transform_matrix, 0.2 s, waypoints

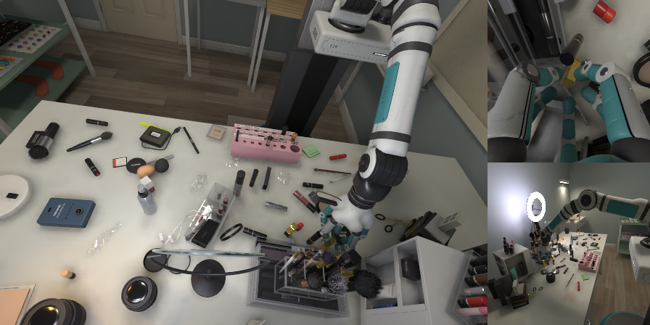R 804 -66 86, 26 2 -97, -36 93 -8, 35, tips 0 -25 147, 24 -8 147, 15 21 147, -15 21 147, -24 -8 146. Base. Camera 1022 -392 661, -60 8 -80, -5 99 14
matrix: -0.897 -0.358 0.259 0.804 -0.365 0.931 0.020 -0.066 -0.248 -0.077 -0.966 0.086; gripper: 0.035; thumb: 0.000 -0.025 0.147; index: 0.024 -0.008 0.147; middle: 0.015 0.021 0.147; ring: -0.015 0.021 0.147; little: -0.024 -0.008 0.146
base: 0.000 0.000 0.000

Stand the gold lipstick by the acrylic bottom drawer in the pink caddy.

matrix: -0.891 -0.376 0.254 0.808 -0.385 0.923 0.016 -0.067 -0.240 -0.083 -0.967 0.068; little: -0.025 -0.008 0.146
base: 0.001 0.000 0.000
